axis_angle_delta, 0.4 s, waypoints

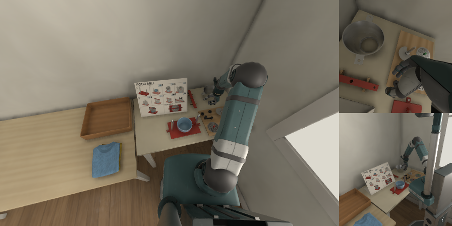R 618 -119 144, 22 56 -80, -7 -81 -59, 41, tips 15 19 125, 21 75 125, 4 76 125. Base. Head 2 56. Camera 11 175 863, 55 2 -83, 3 -100 0

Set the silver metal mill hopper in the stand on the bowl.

position: 3.6 -5.5 -0.3; rotation: 0.12 0.07 -0.99 37.0; gripper: 4.2; thumb: 0.0 0.0 0.0; middle: 0.0 0.0 0.0
base: 0.0 0.0 0.0
head: -0.1 0.0
